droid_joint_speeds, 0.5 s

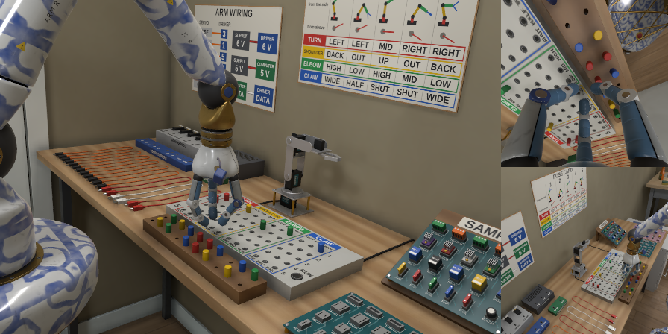R joints -6 24 -7 118 5 38 -124, 461 2 46, 1 0 -100, -50 87 -1, 22, tips 0 -18 146, 17 10 147, -16 9 146. Torso joints 503. Base. Camera -33 -687 415, 62 73 -29, 78 -63 7

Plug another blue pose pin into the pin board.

[-0.03, -0.13, 0.02, 0.35, -0.02, -0.22, 0.05, 0.84, 0.000, 0.000, 0.000, 0.000, 0.000, 0.000, 0.000, 0.000, 0.000, 0.000, 0.000, 0.000, 0.000]
